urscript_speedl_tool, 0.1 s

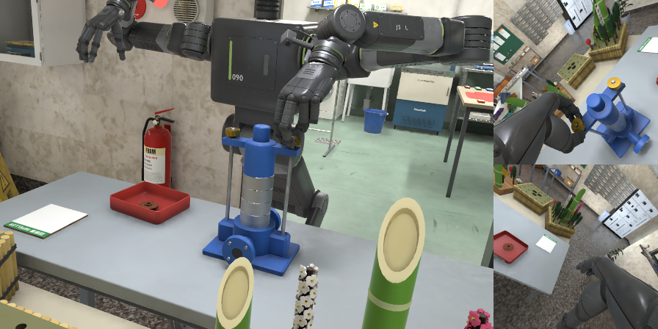R -377 132 1250, 0 100 0, -50 0 -87, 96, tips 15 -12 123, 21 106 124, 4 106 125, -13 107 122, -28 104 102. L 100 202 784, 1 100 0, 62 -1 79, 19, tips 15 -29 124, 24 -63 125, 6 -64 125, -10 -41 57, -22 -41 51. Base. Camera 455, 2 31 95, 100 -7 0

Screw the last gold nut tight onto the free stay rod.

speedl(in_tool([0.000, 0.000, 0.000, 0.00, 0.00, 0.00]), a=5) # right
rq_move(0) # right
set_thumb([0.000, 0.000, 0.000]) # right
set_index([0.000, 0.000, 0.000]) # right
set_middle([0.000, 0.000, 0.000]) # right
set_ring([0.000, 0.000, 0.000]) # right
set_little([0.000, 0.000, 0.000]) # right
speedl(in_tool([0.000, 0.000, 0.000, -0.02, -0.01, 1.61]), a=5) # left
rq_move(245) # left
set_thumb([0.000, 0.000, 0.000]) # left
set_index([0.000, 0.000, 0.000]) # left
set_middle([0.000, 0.000, 0.000]) # left
set_ring([0.000, 0.000, 0.000]) # left
set_little([0.000, 0.000, 0.000]) # left
set_base([0.000, 0.000, 0.00])
